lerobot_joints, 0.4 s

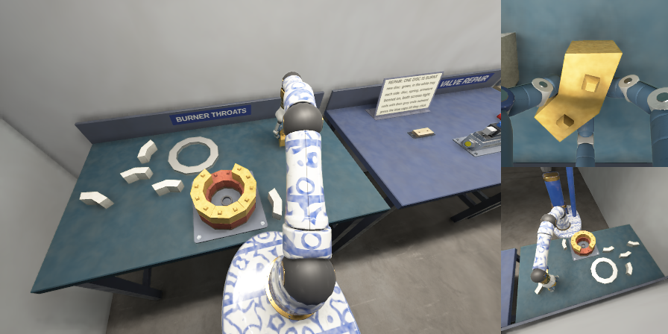R joints 13 55 -7 53 6 72 -79, 653 -170 46, 0 0 -100, 50 87 0, 40, tips 0 -31 146, 22 14 145, -22 14 145. Torso joints 484. Base. Camera 14 134 653, 61 -14 -78, -22 -98 0
{"j1.pos": 12.9, "j2.pos": 54.7, "j3.pos": -7.0, "j4.pos": 52.9, "j5.pos": 5.9, "j6.pos": 72.4, "j7.pos": -78.7, "grip.pos": 28, "thumb_x.pos": 0.0, "thumb_y.pos": -31.4, "thumb_z.pos": 146.0, "index_x.pos": 22.5, "index_y.pos": 14.3, "index_z.pos": 145.0, "middle_x.pos": -22.2, "middle_y.pos": 14.4, "middle_z.pos": 145.4, "t1.pos": 484.4, "forward.pos": 0.0, "left.pos": 0.0, "turn_left.pos": 0.0}

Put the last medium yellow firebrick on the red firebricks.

{"j1.pos": 4.6, "j2.pos": 43.0, "j3.pos": -11.3, "j4.pos": 68.8, "j5.pos": 8.2, "j6.pos": 68.9, "j7.pos": -63.9, "grip.pos": 18, "thumb_x.pos": 0.0, "thumb_y.pos": -15.1, "thumb_z.pos": 140.0, "index_x.pos": 8.4, "index_y.pos": 3.4, "index_z.pos": 138.0, "middle_x.pos": -7.4, "middle_y.pos": 2.6, "middle_z.pos": 137.4, "t1.pos": 485.4, "forward.pos": 0.0, "left.pos": 0.1, "turn_left.pos": 0.0}
